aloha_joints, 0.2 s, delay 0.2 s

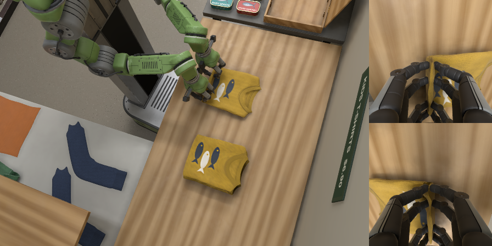R joints -19 -34 51 83 32 -109 -130, 410 -99 836, 20 1 -98, -98 -7 -20, 0, tips 18 -10 144, 18 6 142, -18 8 143, -18 -9 143. L joints -34 -12 20 99 132 121 -5, 403 16 836, 20 1 -98, 98 7 20, 4, tips 18 11 144, 18 -8 143, -18 -9 143, -18 11 143. Torso joints 766. Base. Camera 753 -487 2052, -28 19 -94, 87 46 -17
[-0.596, -0.203, 0.343, 1.733, 2.297, 2.110, -0.084, 0.03, 0.018, 0.011, 0.144, 0.018, -0.008, 0.143, -0.018, -0.009, 0.143, -0.018, 0.011, 0.143, -0.331, -0.600, 0.898, 1.453, 0.553, -1.896, -2.273, 0.00, 0.018, -0.010, 0.144, 0.018, 0.006, 0.142, -0.018, 0.008, 0.143, -0.018, -0.009, 0.143, 0.766, 0.000, 0.000, 0.000]

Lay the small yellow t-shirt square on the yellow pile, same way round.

[-0.620, -0.238, 0.379, 1.795, 2.239, 2.126, -0.086, 0.00, 0.018, -0.012, 0.130, 0.018, 0.023, 0.122, -0.018, 0.023, 0.122, -0.018, -0.023, 0.122, -0.349, -0.652, 0.915, 1.541, 0.510, -1.866, -2.274, 0.00, 0.018, 0.015, 0.129, 0.018, -0.026, 0.121, -0.018, -0.026, 0.120, -0.018, 0.025, 0.121, 0.766, 0.000, 0.000, 0.000]
